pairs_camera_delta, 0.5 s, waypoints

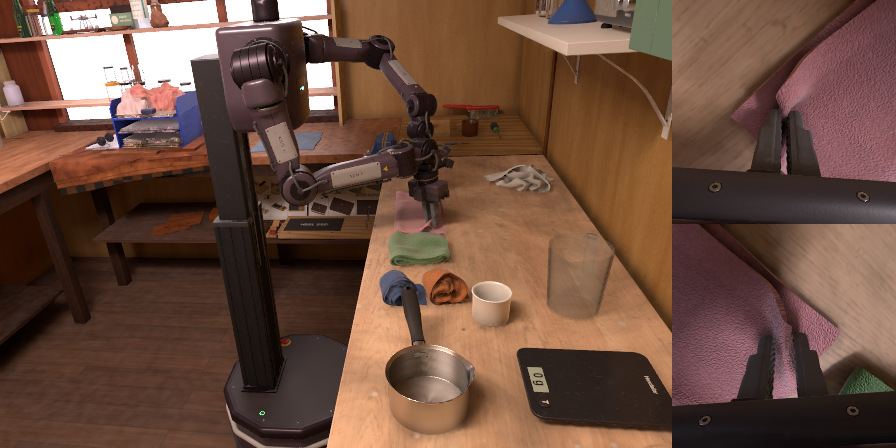R 277 -12 1432, 20 90 39, 61 20 -77, 15. L 306 -106 1633, 21 89 40, -77 40 -50, 4. Base. Camera 1514, -7 -91 -42

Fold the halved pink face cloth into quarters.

R: position x=+7 y=+4 z=-8 rotation rx=+0.2 ry=-0.6 rz=+1.2 grip=+34 | L: position x=+5 y=-1 z=+4 rotation rx=-0.3 ry=-0.5 rz=+0.9 grip=+37 | base forward=+0 left=+0 turn_left=+0.0
